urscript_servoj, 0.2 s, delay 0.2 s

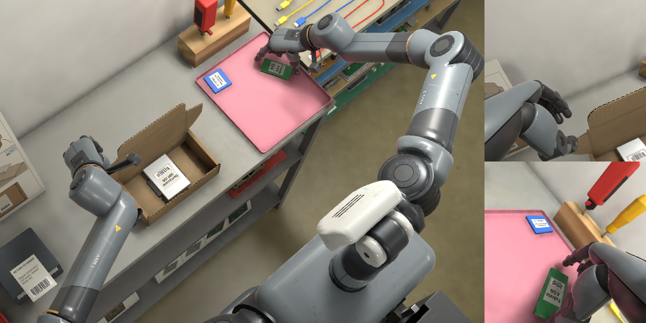R joints 65 84 -114 83 0 14 92, 568 -426 31, -1 0 -100, 91 41 -1, 63, tips 17 -7 123, 28 100 125, 6 44 75, -13 40 66. L joints 49 75 -60 127 46 -52 83, 566 126 203, 0 -34 -94, -100 -1 0, 29, tips 16 -24 123, 26 -70 125, 6 -70 124, -13 -41 67. Torso joints 734. Camera 49 386 1544, 22 -33 -92, -66 -74 11
servoj([1.1432, 1.4594, -1.9935, 1.4410, 0.0056, 0.2499, 1.6021]) # right
rq_move(89) # right
set_thumb([0.017, -0.007, 0.123]) # right
set_index([0.028, 0.100, 0.125]) # right
set_middle([0.006, 0.044, 0.075]) # right
set_ring([-0.013, 0.040, 0.066]) # right
servoj([0.8595, 1.3071, -1.0540, 2.2136, 0.8104, -0.9031, 1.4416]) # left
rq_move(177) # left
set_thumb([0.016, -0.024, 0.123]) # left
set_index([0.026, -0.070, 0.125]) # left
set_middle([0.006, -0.070, 0.124]) # left
set_ring([-0.013, -0.041, 0.067]) # left
set_torso([0.734])

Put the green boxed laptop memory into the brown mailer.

servoj([1.0732, 1.4297, -1.9379, 1.4129, 0.0390, 0.2380, 1.5525]) # right
rq_move(88) # right
set_thumb([0.017, -0.007, 0.124]) # right
set_ring([-0.013, 0.041, 0.066]) # right
servoj([0.8608, 1.3045, -1.0549, 2.2106, 0.8113, -0.9036, 1.4402]) # left
set_thumb([0.016, -0.024, 0.124]) # left
